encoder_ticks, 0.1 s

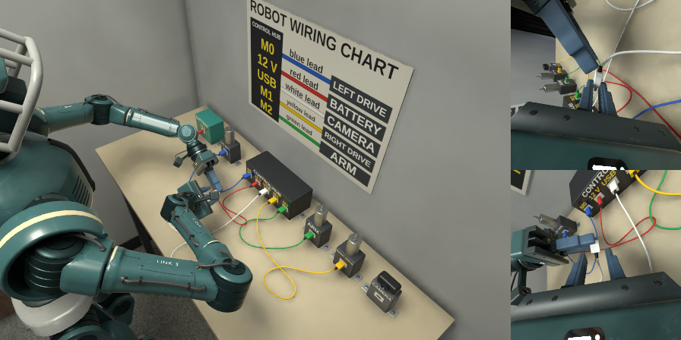R joints 65 35 -100 119 5 -59 -55, 457 -16 118, 70 40 -59, -1 -82 -57, 34. L joints 62 32 -84 79 120 -44 21, 501 3 105, 0 -82 -58, 0 58 -82, 11. Torso joints 496. Base. Camera 130 -699 954, 43 57 -70, 80 -60 0
2786,2449,906,3404,2109,1378,1418,34,2759,2415,1097,2950,3417,1545,2282,11,496,0,0,2048

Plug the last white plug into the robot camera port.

2781,2434,907,3368,2109,1400,1418,34,2759,2416,1097,2951,3417,1545,2282,0,496,0,0,2048
